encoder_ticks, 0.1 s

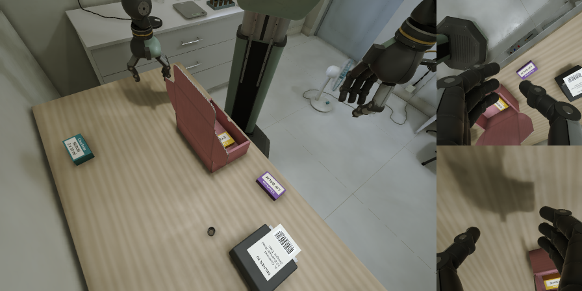R joints 115 80 -130 136 -77 -8 21, 324 -361 125, -1 -1 -100, -54 84 0, 78, tips 0 -49 145, 23 47 147, 0 47 147, -23 47 147. L joints 127 43 -114 114 -81 25 -18, 481 229 314, 0 -1 -100, 100 10 0, 26, tips 0 22 144, 23 -21 146, 0 -21 146, -23 -21 147. Torso joints 773. Base. Camera 898 -36 625, -57 -4 -82, -22 97 10
3356,2958,574,3601,1171,1960,2290,78,0,-49,145,23,47,147,0,47,147,-23,47,147,3495,2543,748,3344,1123,2331,1846,26,0,22,144,23,-21,146,0,-21,146,-23,-21,147,773,0,0,2048

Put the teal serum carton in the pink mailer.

3354,2955,575,3592,1174,1963,2282,79,0,-49,145,23,47,147,0,47,147,-23,47,147,3495,2542,748,3343,1123,2331,1846,26,0,23,145,23,-21,147,0,-21,147,-23,-21,147,773,0,0,2048
